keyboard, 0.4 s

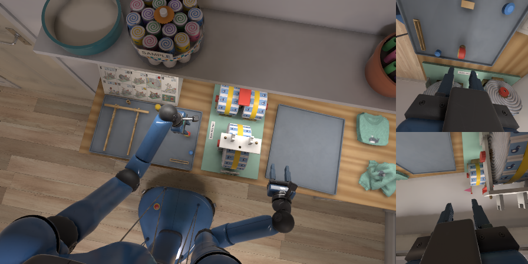R 333 1010 74, 17 50 85, -98 8 16, 46. L -58 1167 283, 27 96 -5, 19 0 98, 38. Base. Camera 1312, 0 98 22, 100 0 0

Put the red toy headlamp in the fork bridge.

L> a9 f49 s4 j1
